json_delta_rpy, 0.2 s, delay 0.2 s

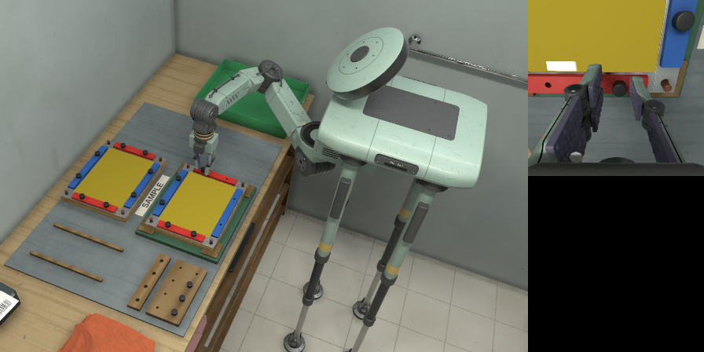R 584 116 102, 0 0 -100, 100 0 0, 28. Base. Camera 57 1330 1457, 17 -67 -72, -94 -34 10

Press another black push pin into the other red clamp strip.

{"arm": {"position": {"x": -16.8, "y": 48.7, "z": 0.2}}}
